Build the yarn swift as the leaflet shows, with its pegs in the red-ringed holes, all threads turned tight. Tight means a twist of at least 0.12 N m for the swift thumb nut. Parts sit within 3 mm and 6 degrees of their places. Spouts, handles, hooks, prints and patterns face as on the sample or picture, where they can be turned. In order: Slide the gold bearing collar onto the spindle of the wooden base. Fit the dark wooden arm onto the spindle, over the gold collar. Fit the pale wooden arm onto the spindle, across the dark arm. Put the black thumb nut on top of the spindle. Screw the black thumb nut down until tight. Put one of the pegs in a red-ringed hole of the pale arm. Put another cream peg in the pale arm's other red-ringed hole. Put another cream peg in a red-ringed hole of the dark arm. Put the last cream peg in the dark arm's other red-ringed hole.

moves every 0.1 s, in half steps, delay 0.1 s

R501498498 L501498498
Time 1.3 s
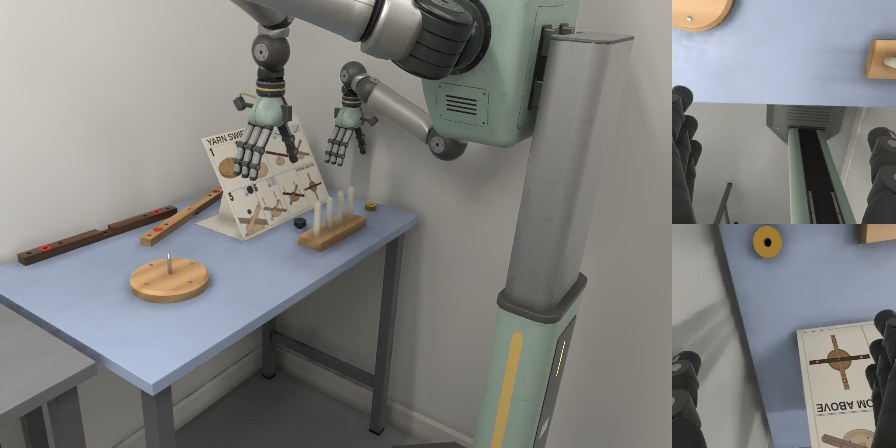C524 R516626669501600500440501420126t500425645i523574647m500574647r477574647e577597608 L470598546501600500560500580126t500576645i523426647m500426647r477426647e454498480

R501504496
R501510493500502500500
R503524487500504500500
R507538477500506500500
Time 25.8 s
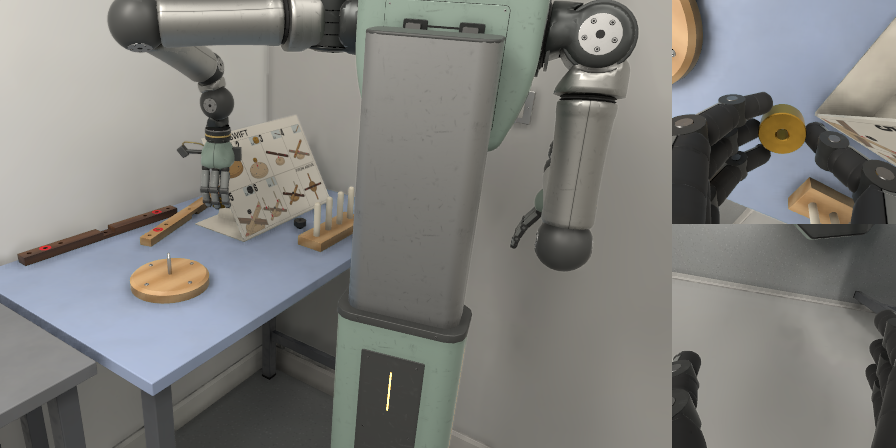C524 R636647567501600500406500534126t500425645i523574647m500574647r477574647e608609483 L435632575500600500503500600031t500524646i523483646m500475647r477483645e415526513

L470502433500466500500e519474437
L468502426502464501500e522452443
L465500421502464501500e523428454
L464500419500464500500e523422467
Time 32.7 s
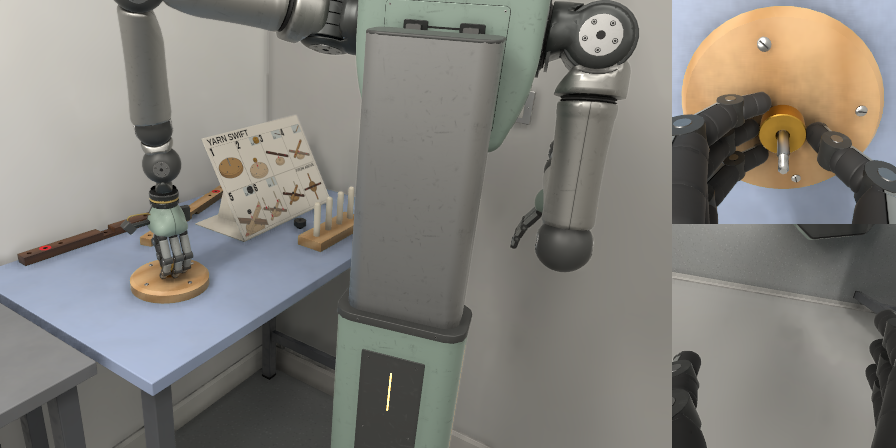C524 R636647566501600500406500534126t500425645i523574647m500574647r477574647e608609483 L416654530500600501436500577036t500526646i523481646m500473647r477481646e418509508

Lt500509500i500487501m500491500r500487501
Lt500500499i500496501m500501500r500497501
L501490498t500501500i500497500m500501500r500497501
L501480498t500503500i500496500m500498500r500496500
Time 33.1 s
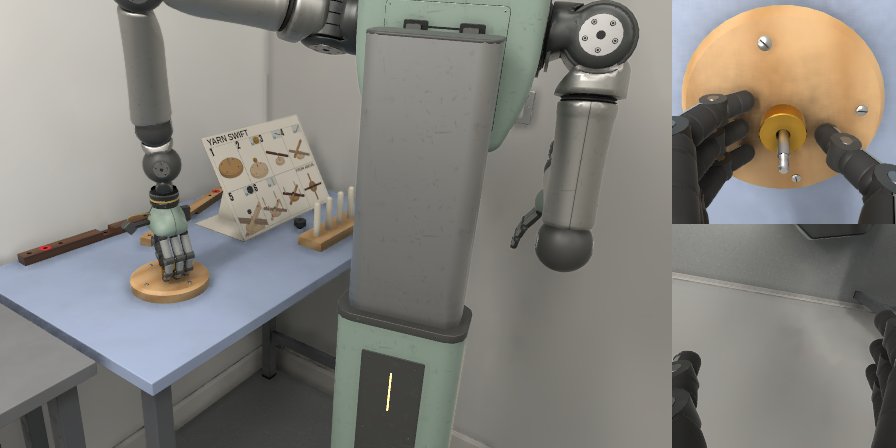C524 R636647566501600500406500534126t500425645i523574647m500574647r477574647e608609483 L416654531500600501436500577047t500532645i523470647m500468647r477471647e418509508

L500462500500498500500t500508500i500492500m500492500r500491500
L500444506500496500500t500511500i500489500m500489500r500489500
L488432521499494502500t500512500i500488500m500488500r500488500e510438519
L477432543500490500500t500512500i500488500m500488500r500488500e506440536
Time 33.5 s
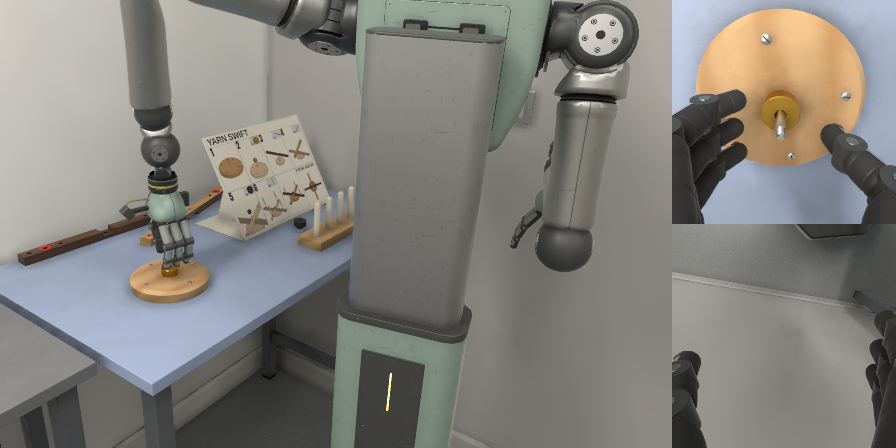C524 R636647566501600500406500534126t500425645i523574647m500574647r477574647e608609483 L415643532499600500434500575066t500541645i523460647m500458647r477460647e420498509

L463450565500490500500t500510500i500491500r500490500e499464541
L450472581500490500500i500494500m500496500r500494500e492492538
L445488587500492500500e484516544
L443498586500492500500e481524547
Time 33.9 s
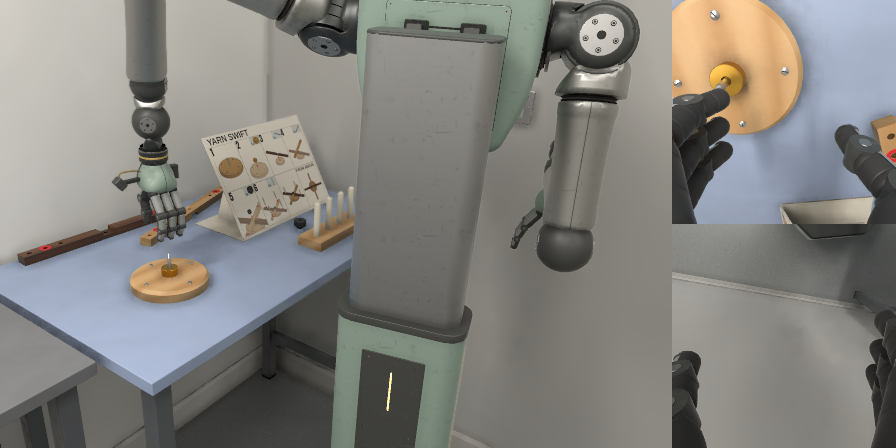C524 R636647566501600500406500534126t500425645i523574647m500574647r477574647e608609483 L405635549500600500428500570082t500550645i523451647m500450647r477451647e419495518

L440504586500492500500e480532554
L442506584500494500500e482536555
L443508583500494500500
L441510581500494500500
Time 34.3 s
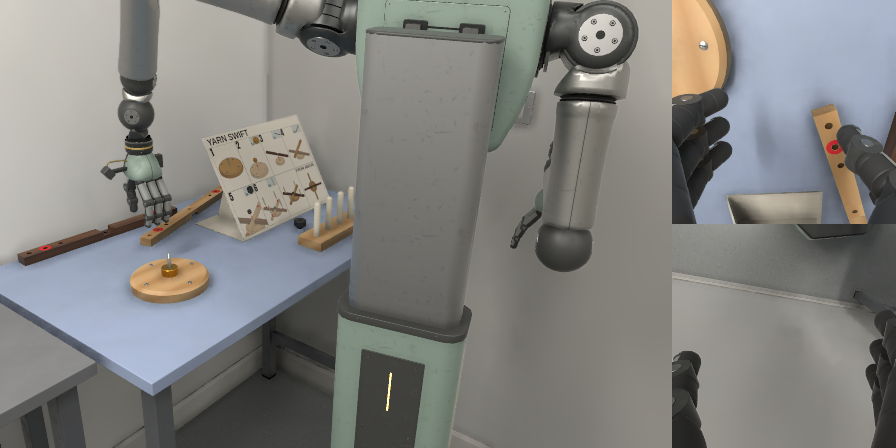C524 R636647566501600500406500534126t500425645i523574647m500574647r477574647e608609483 L393637565500600500425501566083t500551645i523451647m500450647r477451647e415501527

L441512581502494501500
L441514579500494503500
L442518577500494503500
L446522573500494500500
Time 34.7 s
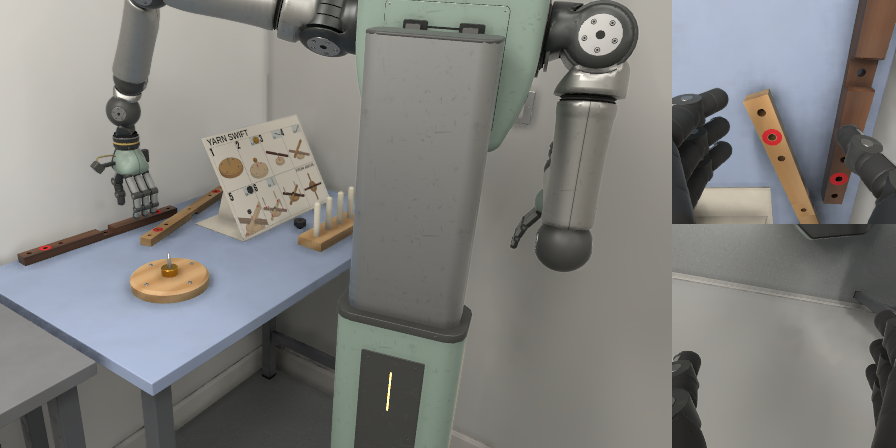C524 R636647566501600500406500534126t500425645i523574647m500574647r477574647e608609483 L378641585500600499422500562083t500551645i523451647m500450647r477451647e413513547

L456524558500496500500
L469526539500496503500
L483524520
L495518506
